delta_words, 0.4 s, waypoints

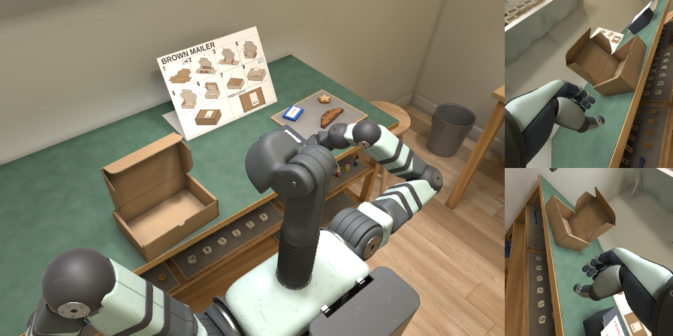R 97 820 832, -27 96 5, -95 -28 14, 26, tips 12 20 105, 18 58 106, 3 59 106, -10 59 102. L -348 831 493, 1 90 44, 2 44 -90, 26, tips 13 -20 105, 18 -59 105, 3 -58 105, -10 -59 102. Base. Camera 1753, 1 70 72, 100 -1 0

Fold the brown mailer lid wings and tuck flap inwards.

R right 3 down 2 away 3 tipaway 0 open 1t500499501m500500500 L right 3 up 1 away 3 tipaway 0 open 1t500500499i500500500m500500500r500500500 B527419519
